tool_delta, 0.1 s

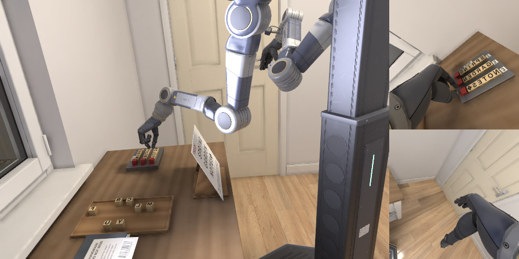R 328 216 1304, 0 100 0, -46 0 89, 96, tips 15 -12 123, 21 106 124, 4 106 125, -13 107 122, -28 104 102. L -232 451 1086, 0 100 0, 100 0 -3, 0, tips 15 -38 124, 16 -56 125, 7 -43 74, -9 -40 66, -22 -39 59. Base. Camera 550, -4 34 94, 99 10 0

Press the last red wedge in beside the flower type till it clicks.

R500500500500500500500 L492506486500500500505t500508500i499492500m500500500r500500500l500500500 B500500500
